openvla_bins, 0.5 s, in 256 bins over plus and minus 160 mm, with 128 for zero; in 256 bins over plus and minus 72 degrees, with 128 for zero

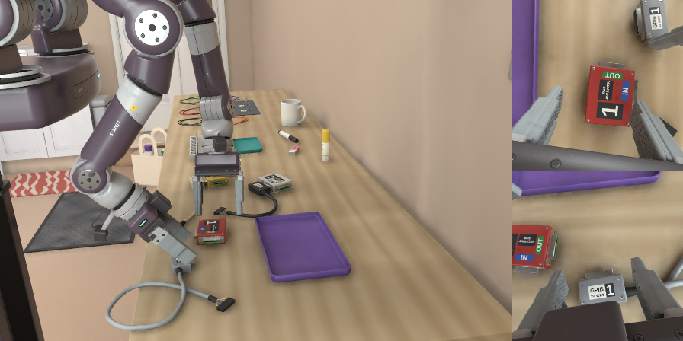R -137 144 923, 66 63 40, 25 32 -91, 76. L -80 85 1039, 3 100 -8, -100 3 6, 78. Camera 491, -4 -94 -34

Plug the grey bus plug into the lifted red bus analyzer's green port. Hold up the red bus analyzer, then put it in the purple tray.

128 141 132 128 128 128 206 117 148 146 128 123 126 212
